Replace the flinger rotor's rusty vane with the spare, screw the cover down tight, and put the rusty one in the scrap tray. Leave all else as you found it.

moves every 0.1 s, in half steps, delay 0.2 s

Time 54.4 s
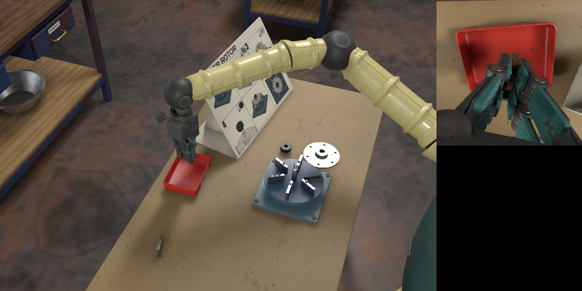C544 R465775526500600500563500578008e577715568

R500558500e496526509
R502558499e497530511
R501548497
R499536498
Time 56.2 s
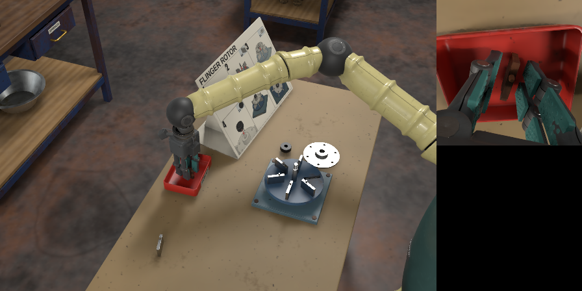C544 R465792526500600500563500577030e576722570

R498420488e502472487
R493410472500504500503e494462473
R482426436500516500500e478464453
R475456404500528500503e462470434
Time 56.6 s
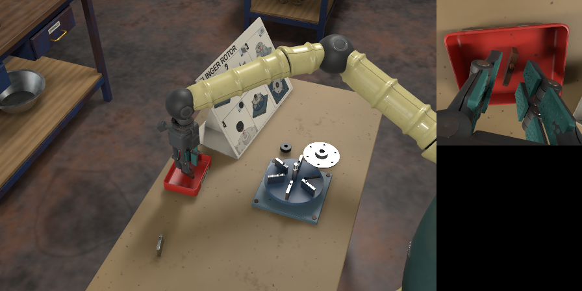C544 R465779524500600500563500577030e576715567

R470480386502536499500e454480423
R470490383502540499503e452486419
R470498383500540500500e454492418
R470504383500540500503e456494415
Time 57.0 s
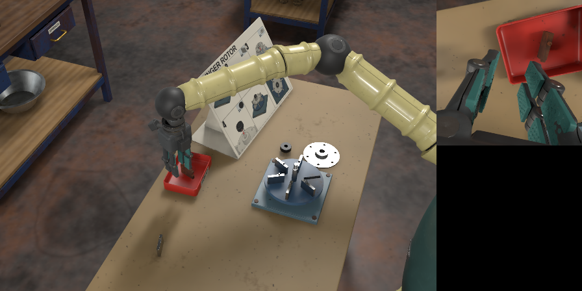C544 R459770503500600500579500561038e567711552

R470510383500542500500e459498413
R471514385501542502500e461502412
R472524390499542503500e462508413
R474532398498540501504e464514417
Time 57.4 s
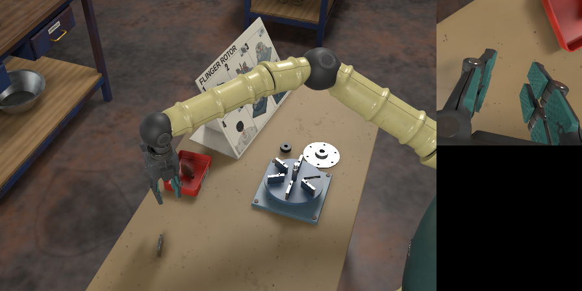C544 R453771478501600500594499534042e557710532

R480538424500530500500e474518439
R488538454501520502500e483518466
R496524481e494510490
R500508496498502501500
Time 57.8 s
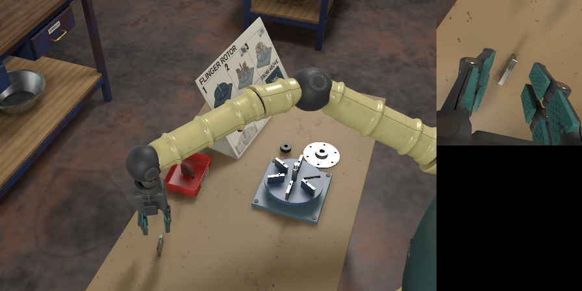C544 R447779459501600501600499508046e551714518

hold
hold
R508518498500516500500
R514536497500530500500
